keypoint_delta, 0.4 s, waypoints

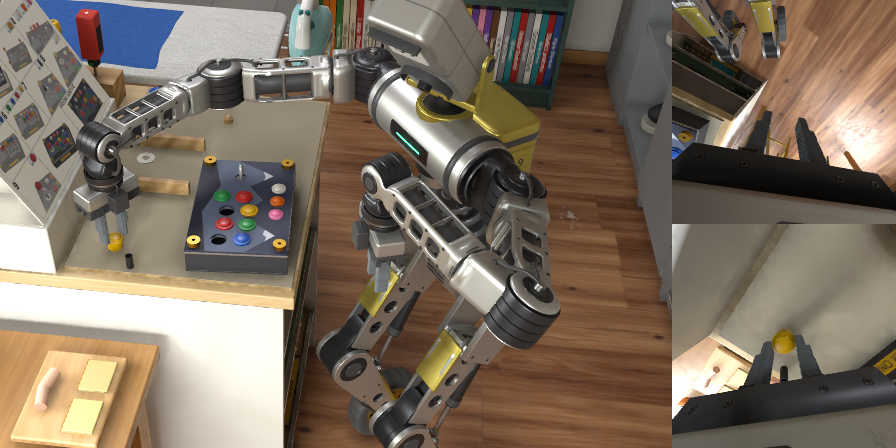R -379 1164 1321, 0 100 0, 68 0 74, 31. L 108 1055 1107, 0 100 0, 22 0 -97, 34. Base. Camera 2071, 2 65 76, 100 -4 0

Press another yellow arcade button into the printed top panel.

R500501500512500514487501486 B500500500
